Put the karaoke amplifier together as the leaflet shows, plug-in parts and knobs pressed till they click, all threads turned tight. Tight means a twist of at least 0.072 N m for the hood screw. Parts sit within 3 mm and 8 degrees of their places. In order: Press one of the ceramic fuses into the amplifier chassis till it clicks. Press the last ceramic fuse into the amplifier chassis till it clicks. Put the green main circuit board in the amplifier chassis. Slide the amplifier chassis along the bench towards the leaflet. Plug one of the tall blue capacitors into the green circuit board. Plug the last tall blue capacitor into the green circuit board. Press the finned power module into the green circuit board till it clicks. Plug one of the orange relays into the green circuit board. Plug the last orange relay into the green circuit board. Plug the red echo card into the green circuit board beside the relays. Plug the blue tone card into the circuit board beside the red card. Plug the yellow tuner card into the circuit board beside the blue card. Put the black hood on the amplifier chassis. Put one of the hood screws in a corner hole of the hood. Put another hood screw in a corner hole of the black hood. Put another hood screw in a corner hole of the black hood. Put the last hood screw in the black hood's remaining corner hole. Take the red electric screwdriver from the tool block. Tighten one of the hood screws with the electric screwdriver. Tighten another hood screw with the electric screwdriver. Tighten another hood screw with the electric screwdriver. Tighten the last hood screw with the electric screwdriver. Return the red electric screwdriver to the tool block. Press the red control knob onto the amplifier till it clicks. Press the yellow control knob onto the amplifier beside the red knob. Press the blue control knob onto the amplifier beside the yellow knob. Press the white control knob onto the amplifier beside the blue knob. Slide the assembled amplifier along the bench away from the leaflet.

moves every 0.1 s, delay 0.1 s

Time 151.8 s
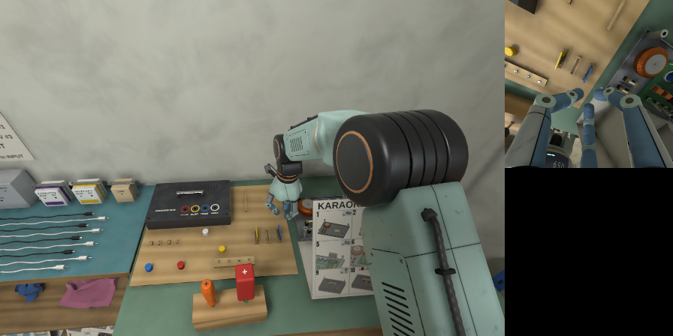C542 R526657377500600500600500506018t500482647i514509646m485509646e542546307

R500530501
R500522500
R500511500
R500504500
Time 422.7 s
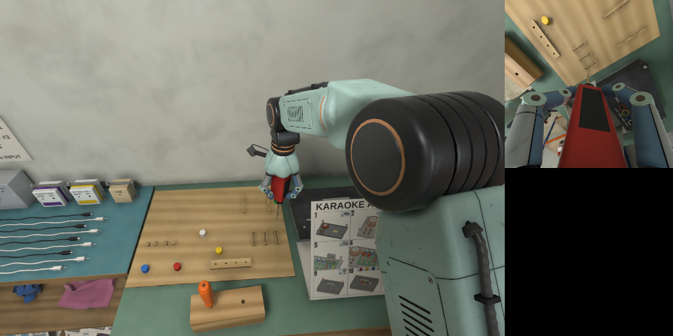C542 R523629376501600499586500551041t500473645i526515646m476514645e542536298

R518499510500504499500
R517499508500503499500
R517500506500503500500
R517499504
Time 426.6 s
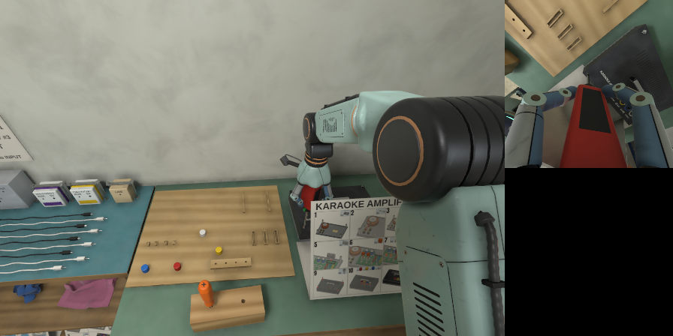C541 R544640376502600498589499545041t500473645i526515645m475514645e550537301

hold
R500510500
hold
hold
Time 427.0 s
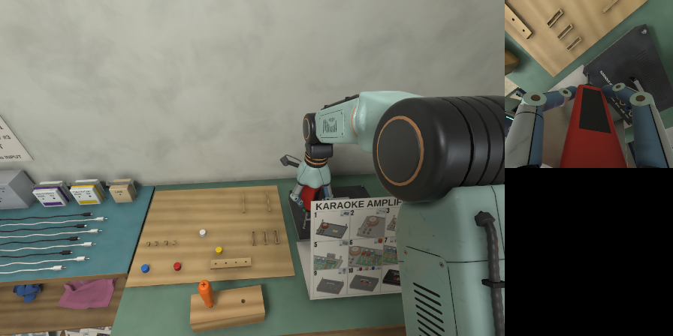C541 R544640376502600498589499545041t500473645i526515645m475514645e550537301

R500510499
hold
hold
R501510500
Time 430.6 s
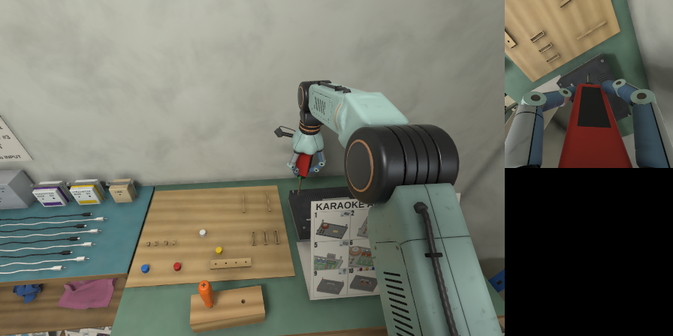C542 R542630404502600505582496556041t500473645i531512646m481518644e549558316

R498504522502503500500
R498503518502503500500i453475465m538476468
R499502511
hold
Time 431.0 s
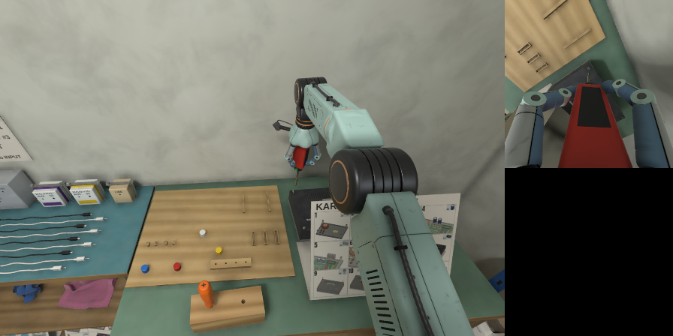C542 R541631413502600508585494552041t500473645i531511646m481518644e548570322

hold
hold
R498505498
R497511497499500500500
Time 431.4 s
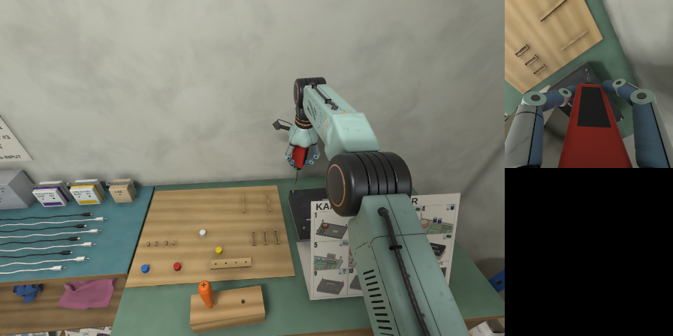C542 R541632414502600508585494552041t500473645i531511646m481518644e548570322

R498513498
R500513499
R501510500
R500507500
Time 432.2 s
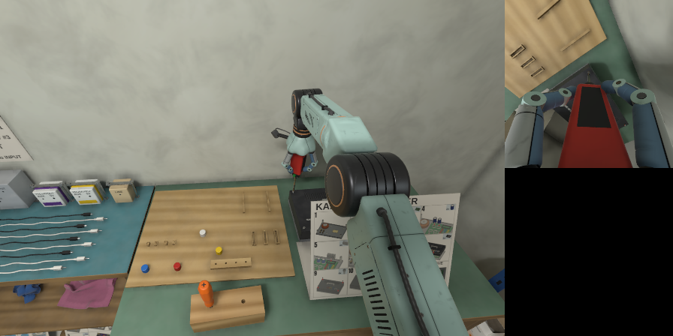C541 R540639413502600508585494552041t500473645i531511646m481518644e548571323

hold
Ri451479465m535472468
hold
hold
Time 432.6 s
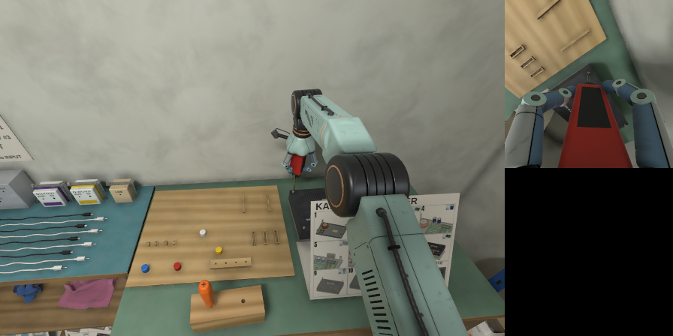C541 R540639414502600508585494552041t500473645i531512646m481517644e548571323

hold
hold
hold
R501510501i452477465m537474468
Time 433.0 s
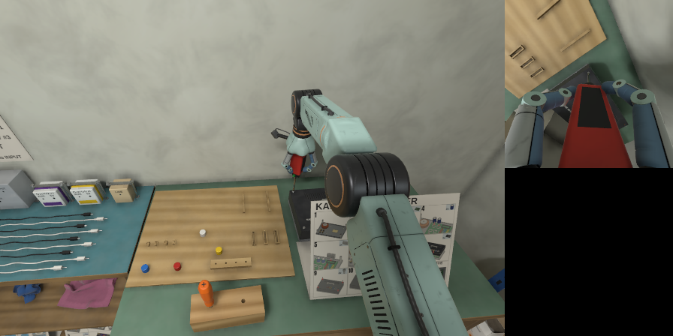C541 R540639414502600508585494552041t500473645i531512646m481517644e548571323

hold
hold
R500510501
hold
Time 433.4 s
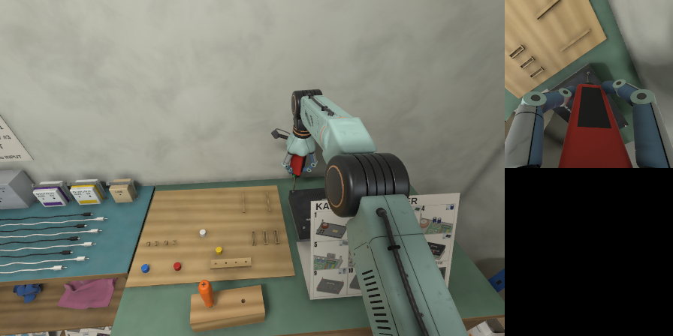C541 R540640414502600508585494552041t500473645i531512646m481517644e548571323

hold
hold
R501510501
hold
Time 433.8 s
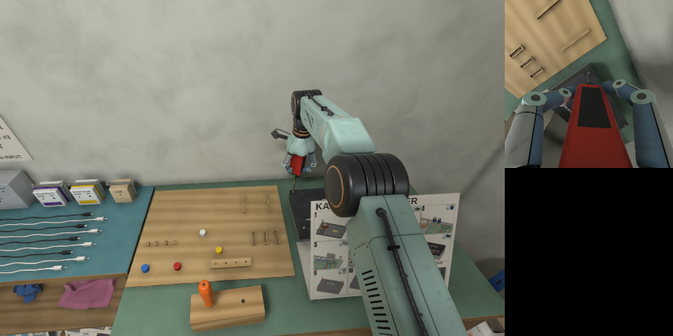C541 R540640414502600508585494552041t500473645i531512646m481517644e548571323

hold
R500510501
hold
Ri453476465m537475468
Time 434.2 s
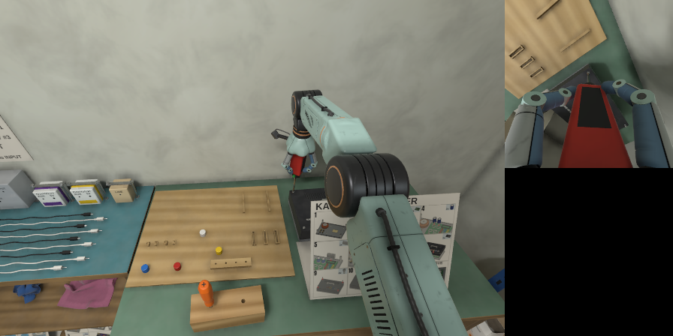C541 R540640414502600508585494552041t500473645i531512646m481517644e548571323

hold
Ri452478465m536473468
R500509501
hold
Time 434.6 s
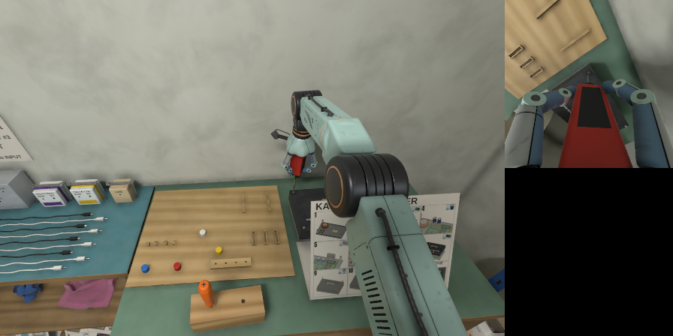C541 R540640414502600508585494552041t500473645i531512646m481517644e548572323

hold
hold
R501510501
hold
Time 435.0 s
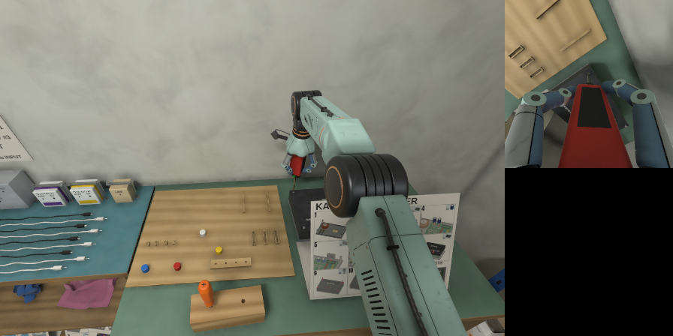C541 R540640414502600507585494553041t500473645i532511646m482518644e548572323

R501509501
Ri447483465m530470471
hold
hold
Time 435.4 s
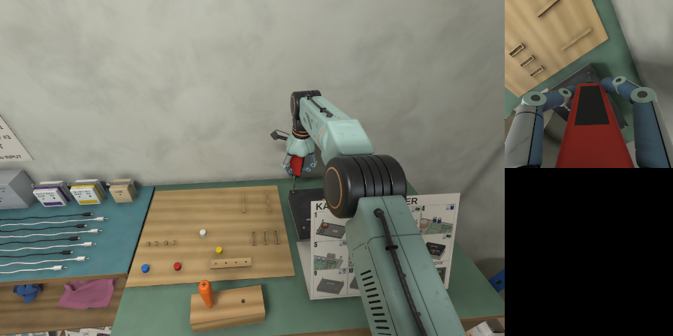C541 R540640413502600507584494554042t500473645i534508645m485520643e547572323

R501504501i447484465m529469471
R501499501
R501498501500498500500
R501498501501494500500i446485465m529468471
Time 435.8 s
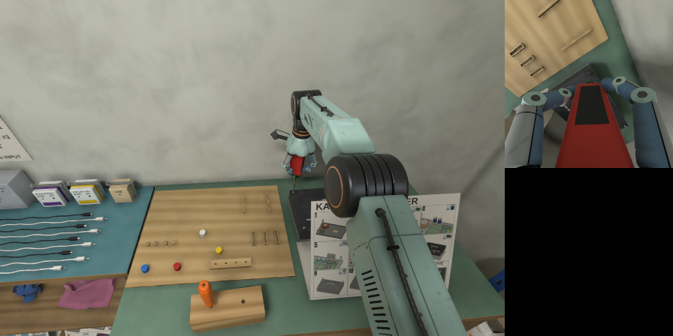C542 R540640413502600506583495556041t500473645i534509646m485519644e548572322

R501497500501492499500
R501497500500492499500
R501497500500493500500
R501496499500495500500m533471469
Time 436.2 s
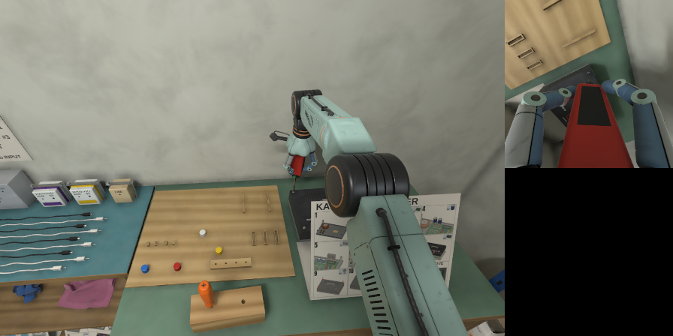C542 R541640413501600507574494567041t500473645i530513646m480516645e548571322

R500495498500495499500
R500492498500496499500i451479465m536472468
R500486497500498500500
R501480496m538473467
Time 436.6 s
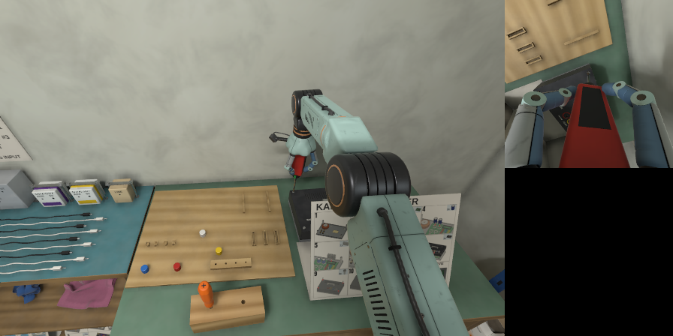C542 R541638413502600507570493571041t500473645i527515646m477514645e548569321

R501482492i455475466m541476467
R500488492
R499492495i457474466m542478466
hold
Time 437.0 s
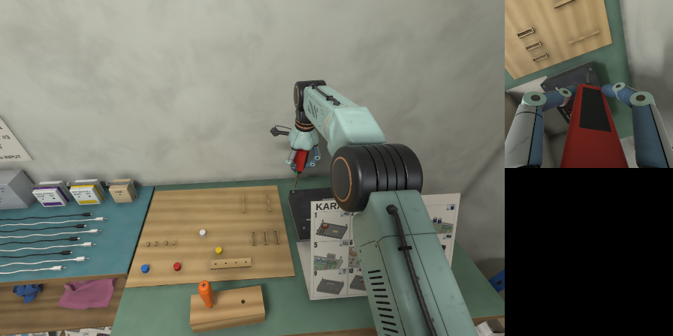C542 R541632410502600508571493570041t500473645i527515646m476514645e548564319

hold
hold
hold
hold
B500497500
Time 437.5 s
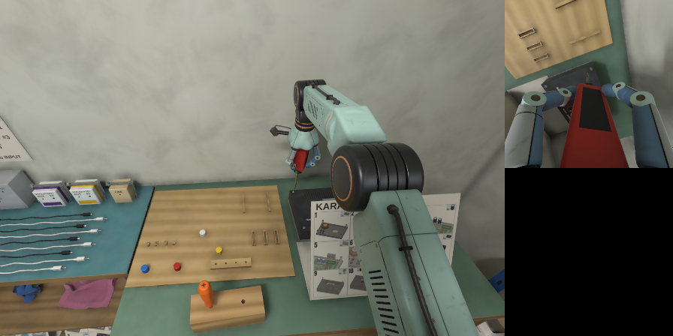C542 R541632410502600507571494570041t500473645i527515646m477514645e548564319

B500492500
B501486500
Ri457474466m542477466 B501481500
R502499500 B501477500
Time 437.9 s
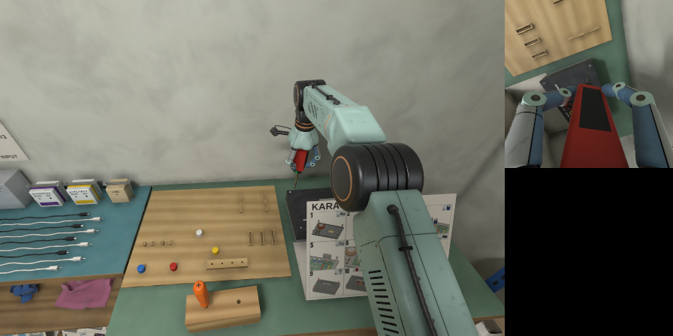C542 R541632410502600507571494570041t500473645i527514646m477514645e548564319

B501473500
B501470500
B502467500
B502465500
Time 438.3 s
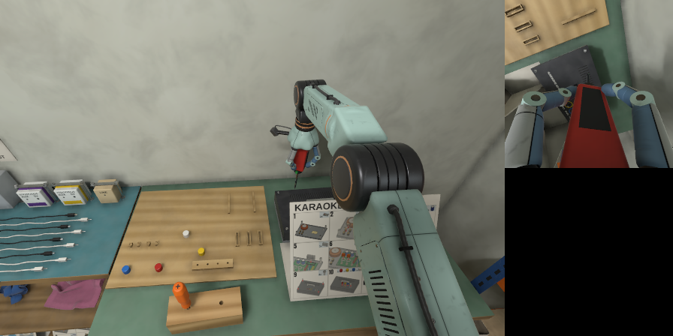C541 R541632410502600507571494570041t500473645i528514646m477515645e548564319

B502464500
B501464500
B501465500
B502467500
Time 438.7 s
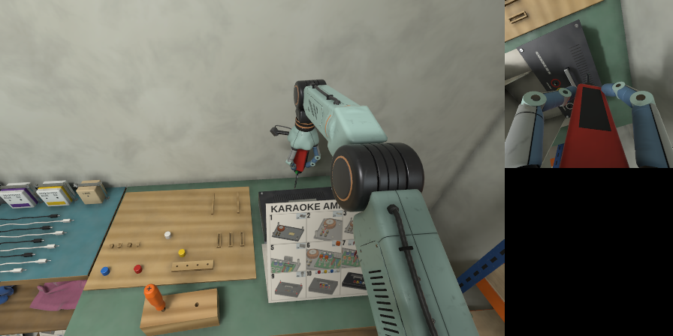C542 R541632410502600507571494570041t500473645i528514646m477515645e548564319

B502469500
B501472500
B501477500
B501481500
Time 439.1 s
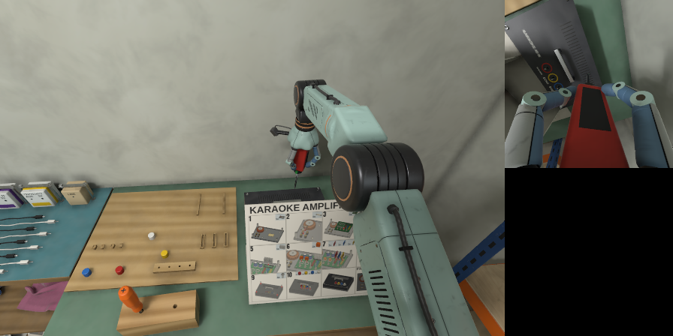C542 R541632410501600507571494570041t500473645i528514646m477515645e547564319

Ri457473466m542478466 B501486500
B500491500
hold
hold
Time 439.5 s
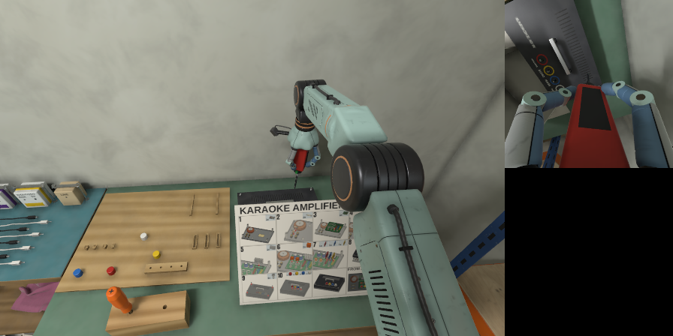C542 R541632410502600507571494570041t500473645i529513646m478516645e548564319

Ri455475465m540477467
hold
hold
hold
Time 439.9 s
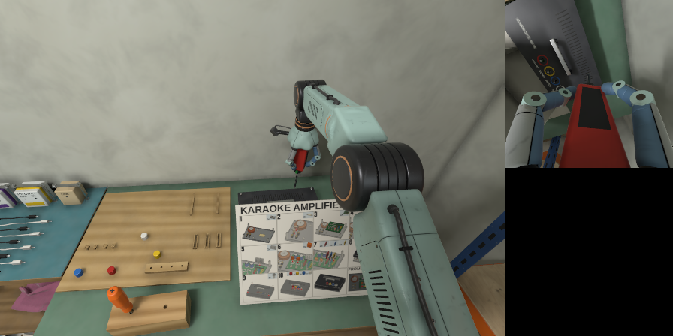C542 R541632410502600507571494570041t500473645i529513646m479516645e548564319

hold
hold
R509498502500505500500i454476465m539476467
R520498505501510500500
R530498508502515501500
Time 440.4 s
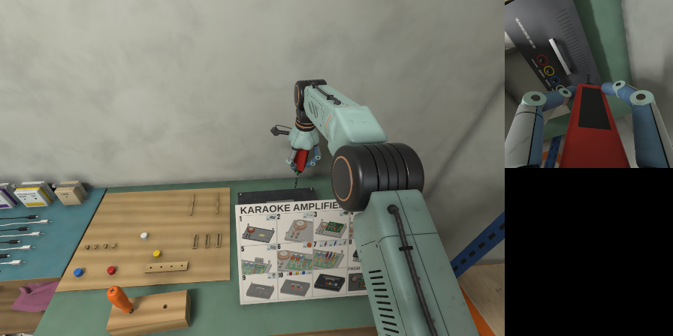C542 R544632411502600507574493567041t500473645i529513646m478516645e550565320

R534498510502518501500
R530499508501516501500
R522500506501511500500
R511499503501506500500
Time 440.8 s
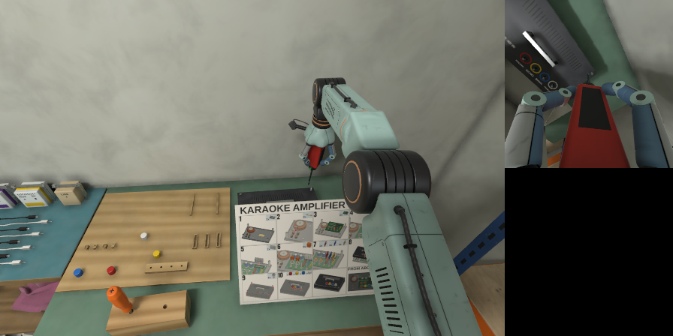C542 R556632415502600509588494547041t500473645i529513646m478516645e556571322

hold
R500498500
R500499500500500499500
hold
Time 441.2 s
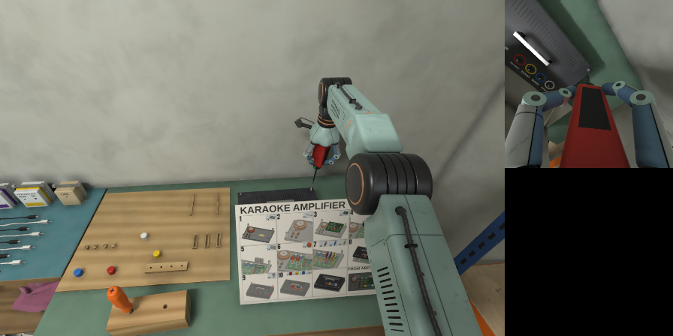C542 R559631415503600509589493544041t500473645i529513646m478516645e556571323

hold
R499505500
R499511500
R499513500
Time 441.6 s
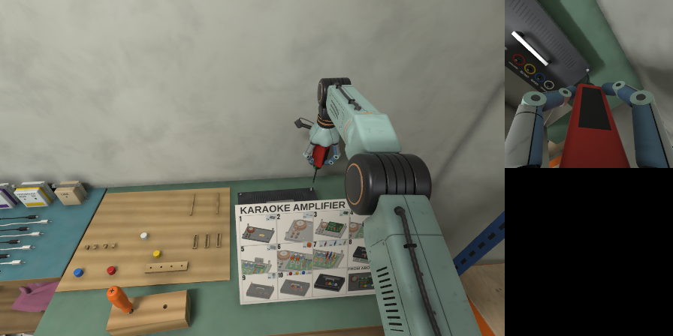C542 R558633416503600509589493544041t500473645i529513646m478516645e556572323

R500511500
R500509500
R500507501
R500506501m539475468
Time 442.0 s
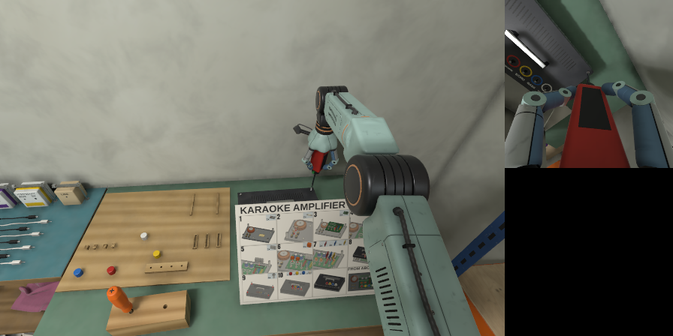C542 R558638416503600509589493544041t500473645i529513646m478516645e556573323

R500506500
R500508500
R500510501
hold
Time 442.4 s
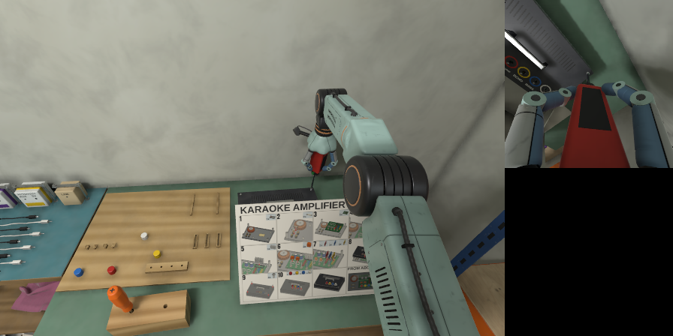C541 R558639417503599510589492544041t500473645i528514646m478515645e556573324

hold
hold
hold
hold
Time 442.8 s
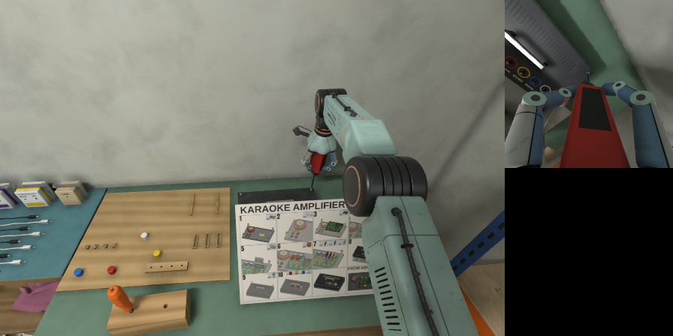C541 R558639417503599510589492544041t500473645i528514646m478515645e556573324

hold
R501510501
hold
hold
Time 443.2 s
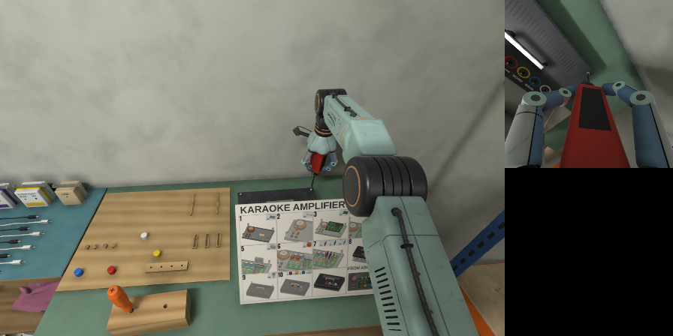C541 R558639417503599510589492544041t500473645i528514646m478515645e556573324

R500510501
hold
hold
hold
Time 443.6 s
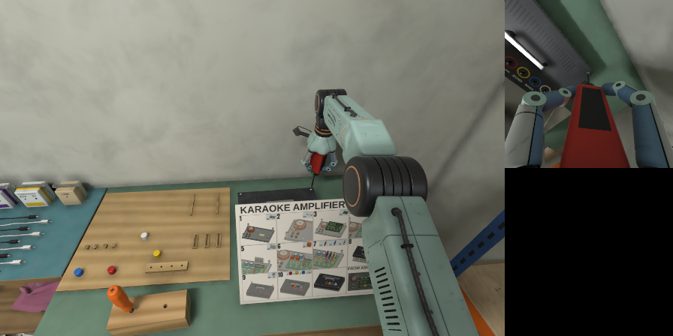C541 R558640417503599510589492544041t500473645i528514646m478515645e556573324

R501510501
hold
hold
R500510501
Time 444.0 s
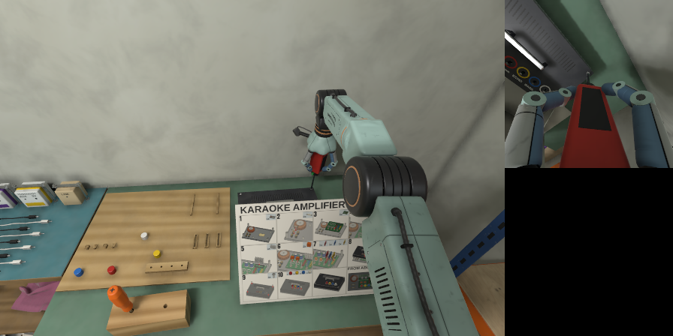C541 R558640417503599510589492544041t500473645i528514646m478515645e556573324

hold
hold
hold
R500509501
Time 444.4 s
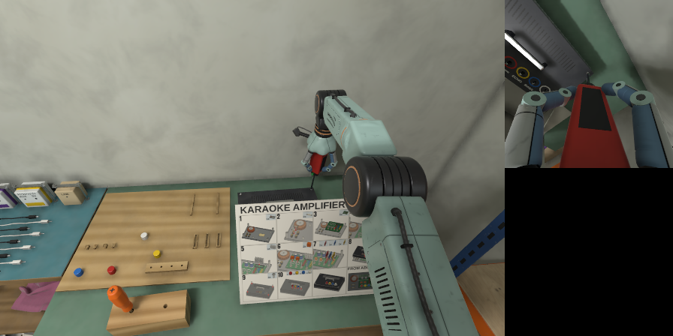C541 R558640417503599510589492544041t500473645i528514646m478515645e556573324

hold
hold
R501509501
hold
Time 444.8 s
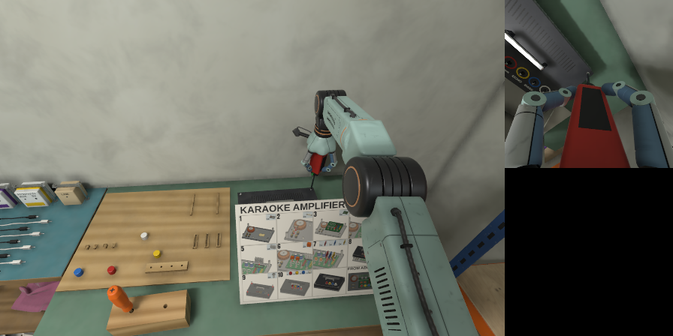C541 R558640417503599510589492544041t500473645i528514646m478515645e556573324

R500509501
Ri453477465m538474468
Ri449482465m532471471
Ri445486465m527469473
